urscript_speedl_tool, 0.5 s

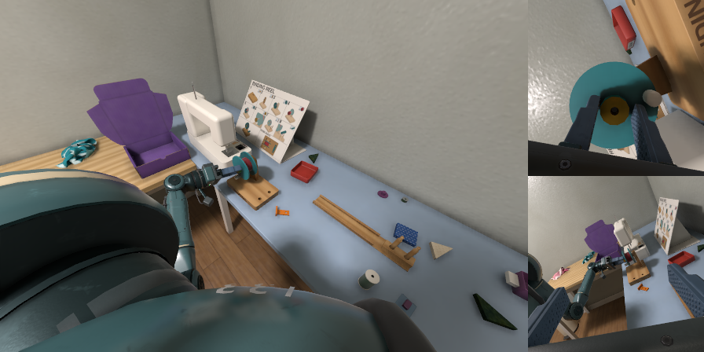R 394 183 64, -69 7 72, 71 27 65, 110. L -104 429 497, 85 12 52, -41 77 49, 36. Base. Head 32 43. Camera 537, 0 68 73, 100 0 0

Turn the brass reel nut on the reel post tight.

speedl(in_tool([0.000, 0.000, 0.000, 0.00, 0.00, 0.00]), a=5) # right
rq_move(0) # right
speedl(in_tool([0.000, 0.001, -0.001, 0.06, 0.01, -0.23]), a=5) # left
rq_move(254) # left
set_base([0.000, 0.000, 0.000])
set_head([0.00, 0.00])
